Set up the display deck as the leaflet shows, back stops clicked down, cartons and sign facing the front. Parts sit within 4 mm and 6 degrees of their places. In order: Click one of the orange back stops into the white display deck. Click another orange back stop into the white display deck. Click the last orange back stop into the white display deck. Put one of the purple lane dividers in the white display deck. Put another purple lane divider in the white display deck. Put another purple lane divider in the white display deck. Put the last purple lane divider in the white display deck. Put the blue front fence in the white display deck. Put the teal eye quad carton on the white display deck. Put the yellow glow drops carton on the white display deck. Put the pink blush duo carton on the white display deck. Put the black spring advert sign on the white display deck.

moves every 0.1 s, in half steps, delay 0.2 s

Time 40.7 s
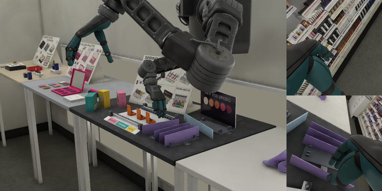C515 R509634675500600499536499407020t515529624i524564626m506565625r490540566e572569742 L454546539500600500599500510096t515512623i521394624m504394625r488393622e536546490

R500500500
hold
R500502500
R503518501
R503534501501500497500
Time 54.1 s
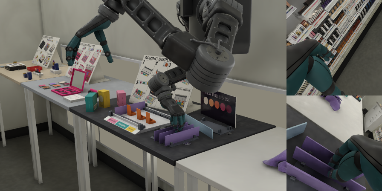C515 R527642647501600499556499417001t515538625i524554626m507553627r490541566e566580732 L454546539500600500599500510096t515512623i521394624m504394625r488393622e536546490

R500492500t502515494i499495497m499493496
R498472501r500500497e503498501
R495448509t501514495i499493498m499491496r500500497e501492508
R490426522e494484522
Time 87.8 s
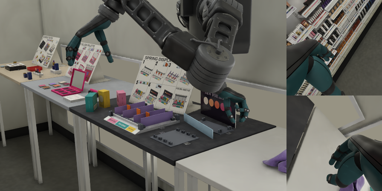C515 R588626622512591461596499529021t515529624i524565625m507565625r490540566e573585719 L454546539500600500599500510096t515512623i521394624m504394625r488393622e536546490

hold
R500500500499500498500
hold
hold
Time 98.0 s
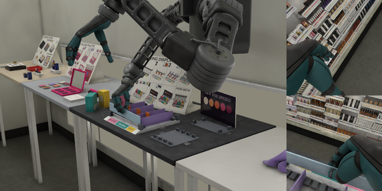C515 R466636702515592464419490442000t515538624i524553625m506552625r490543556e530530765 L454546539500600500599500510096t515512623i521394624m504394625r488393622e537546490

hold
R503502497
R504504494499500498500
R504504494
R501504497
R504506498
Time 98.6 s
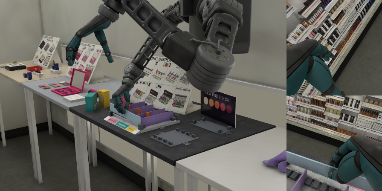C515 R467637702515592464419491442000t515538624i524553625m506552625r490543556e530530765 L454546539500600500599500510096t515512623i521394624m504394625r488393622e537546490

R503510497
R503512497
R502512495
R503514497499500498500
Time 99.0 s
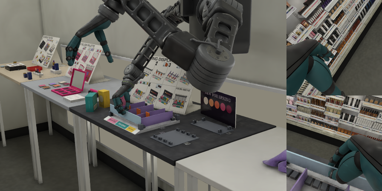C515 R467638702516592464419491442000t514538624i524553625m506552625r490543556e530531765 L454546539500600500599500510096t515512623i521394624m504394625r488393622e537546490

R501518497497500497500
R501520497494500496500
R501518497e502524495
R500510500497500499500
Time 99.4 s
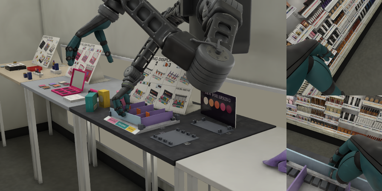C515 R466640702516591463419491442000t514538624i524553625m506552625r490543556e529533764 L454546539500600500599500510096t515512623i521394624m504394625r488393622e537546490

hold
hold
hold
Rt500506498i499498499m500497498
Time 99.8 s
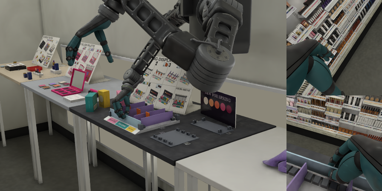C515 R467643702518590461419491442000t515538624i524553625m506552625r490543556e530536763 L454546539500600500599500510096t515512623i521394624m504394625r488393622e537546490

Rt499500500i500499500m500499500
Rt500498500i500502500m500502500
Rt500496500i500504500m500504500
Rt500493500i501509500m500511500r500499502
Rt501493500i500508500r500499505
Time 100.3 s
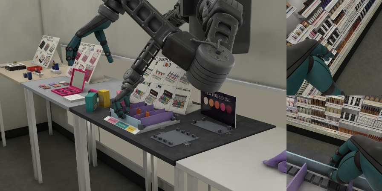C515 R467643702518590461419491442003t514536624i524554625m506554626r490543556e530536763 L454546539500600500599500510096t515512623i521394624m504394625r488393622e537546490

R500500500t501497500i500505500m500506500r500499505
Rm500501500r500499505
Rr500499505
Rt500501501r500499504
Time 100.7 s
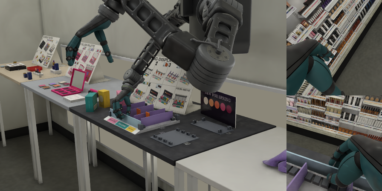C515 R467643702518590461419491442018t515530624i524563625m507563626r490542560e530536763 L454546539500600500599500510096t515512623i521394624m504394625r488393622e537546490

Rr500499503
hold
hold
R496480506500502500500t500488500i500512501m500512500
R489462515500504500500t500477500i500523501m500521500
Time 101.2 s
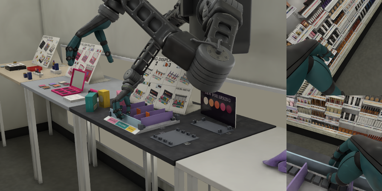C515 R467643702518590461419491442017t515531625i524563625m507563626r490540566e530536763 L454546539500600500599500510096t515512623i521394624m504394625r488393622e537546490

R471452545501512497500i500520500m500520500
R454454567501520497500
R443464587501526497500
R438474595501528497500
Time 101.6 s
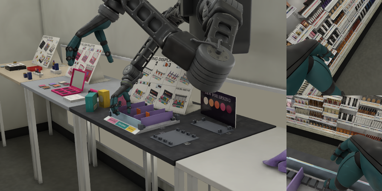C515 R464637706517590460416491446054t515512625i524582626m507581626r490540566e531531765 L454546539500600500599500510096t515512623i521394624m504394625r488393622e537546490

R435480599502528495500
R433482599502528495500
R433484599501530497500
R435484599501530497500
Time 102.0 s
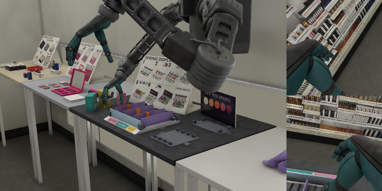C515 R451630725511590459407494463062t515508625i524585625m507585626r490540566e531527765 L454546539500600500599500510096t515512623i521394624m504394625r488393622e537546490

R435484599501530497500
R433484599501530497500
R435486599501530497500
R436486596501528497500
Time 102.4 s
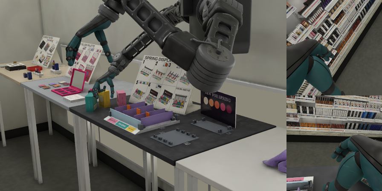C515 R437627746504590457401497484062t515508625i524585625m507585626r490540566e529530764 L454546539500600500599500510096t515512623i521394624m504394625r488393622e537546490

R440492590503528497500
R445498581501526497500
R462512559501518497500
R476522536501510497500
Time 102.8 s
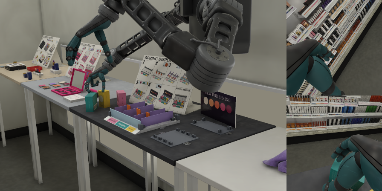C515 R423624767498590457400499504062t515508625i524585625m507585626r490540566e521538761 L454546539500600500599500510096t515512623i521394624m504394625r488393622e537546490

R489518515
hold
hold
hold
